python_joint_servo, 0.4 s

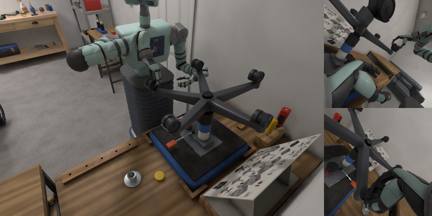R joints 90 64 -58 140 108 -123 127, 404 -135 412, 7 -11 -99, 99 9 6, 42, tips 10 9 104, 18 63 105, 3 64 105. L joints -12 15 2 127 124 -89 43, 266 102 268, -42 -90 -9, -91 42 0, 50, tips 12 -8 105, 18 -71 105, 3 -70 105. Torso joints 238. Base. Camera 1055 -439 839, -68 36 -64, 48 87 -3
right.servo_j([1.577, 1.116, -1.014, 2.437, 1.879, -2.144, 2.221])
right.gripper.move(0.042)
right.move_thumb(0.010, 0.009, 0.104)
right.move_index(0.018, 0.063, 0.105)
right.move_middle(0.003, 0.064, 0.105)
left.servo_j([-0.205, 0.268, 0.029, 2.222, 2.159, -1.557, 0.748])
left.gripper.move(0.050)
left.move_thumb(0.012, -0.008, 0.105)
left.move_index(0.018, -0.071, 0.105)
left.move_middle(0.003, -0.070, 0.105)
torso.move(0.238)
base.move(0.000, 0.000, 0.000)

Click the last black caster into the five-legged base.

right.servo_j([1.580, 1.102, -1.023, 2.411, 1.885, -2.143, 2.207])
right.gripper.move(0.027)
right.move_thumb(0.016, 0.046, 0.093)
right.move_index(0.017, 0.042, 0.099)
right.move_middle(0.004, 0.052, 0.101)
left.servo_j([-0.200, 0.270, 0.030, 2.222, 2.160, -1.556, 0.753])
left.move_thumb(0.013, -0.008, 0.105)
left.move_index(0.018, -0.071, 0.106)
torso.move(0.237)
